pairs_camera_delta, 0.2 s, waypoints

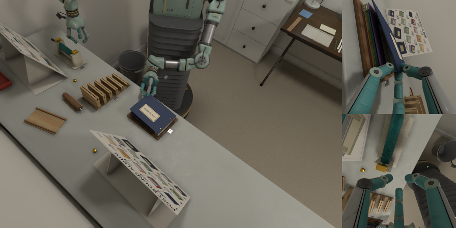R -507 -415 1194, -12 55 82, 73 -51 45, 31, tips 0 -24 147, 20 12 146, -20 12 147. L -126 -99 1148, -10 86 -50, 29 -46 -84, 0, tips 0 9 145, 6 -3 145, -4 -4 144. Base. Camera 968, 12 -56 -82

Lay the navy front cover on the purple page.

R: position x=+0 y=+0 z=+0 grip=+1 thumb thumb_x=+0 thumb_y=-1 thumb_z=-1 index index_x=-1 index_y=+1 index_z=-1 middle middle_x=+0 middle_y=+1 middle_z=+0 | L: position x=-1 y=-1 z=+1 rotation rx=-1.0 ry=-1.5 rz=+0.3 grip=+29 thumb thumb_x=-3 thumb_y=-26 thumb_z=-19 index index_x=-17 index_y=+24 index_z=-19 middle middle_x=+26 middle_y=+17 middle_z=-25 | base forward=+0 left=+0 turn_left=+0.0
